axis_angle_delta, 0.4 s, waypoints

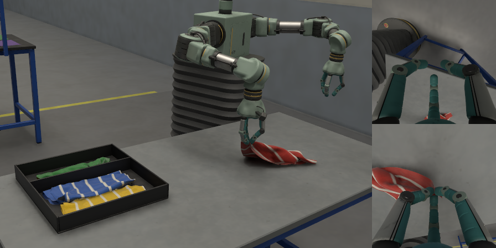R 465 -581 101, 0 1 -100, -94 -34 0, 3, tips 0 -9 146, 8 5 146, -9 5 147. L 531 108 134, -6 0 -100, 87 49 -5, 31, tips 0 24 147, 20 -11 147, -21 -12 147. Base. Camera 1041 -1871 655, -51 79 -34, 83 55 4

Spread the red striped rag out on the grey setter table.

right position: -3.0 -1.1 -0.6; rotation: -0.08 0.06 -0.99 4.5; gripper: 3.0; thumb: 0.0 2.5 -1.7; index: -3.1 -1.8 -2.7; middle: 3.2 -1.8 -2.7
left position: 0.0 0.0 0.0; rotation: -0.99 -0.06 -0.09 0.1; thumb: 0.0 0.0 0.0; index: -0.1 0.0 0.0; middle: 0.0 0.0 0.0
base: 0.0 0.0 0.0
